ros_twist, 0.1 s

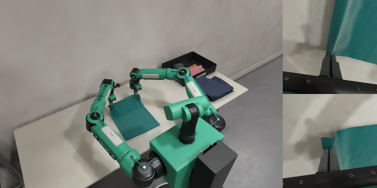R 760 -150 963, 4 0 -100, -100 1 -4, 2. L 768 78 966, 5 0 -100, -100 1 -5, 3. Base. Camera -321 503 2039, 63 -42 -65, -57 -82 -3

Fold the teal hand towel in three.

right_twist: {linear: {x: 0.035, y: -0.002, z: -0.013}, angular: {x: -0.02, y: 0.12, z: 0.03}}
right_gripper: {position: 0.000}
left_twist: {linear: {x: 0.033, y: -0.003, z: -0.008}, angular: {x: 0.01, y: 0.11, z: -0.01}}
left_gripper: {position: 0.000}
cmd_vel: {linear: {x: 0.000, y: 0.000}, angular: {z: 0.00}}
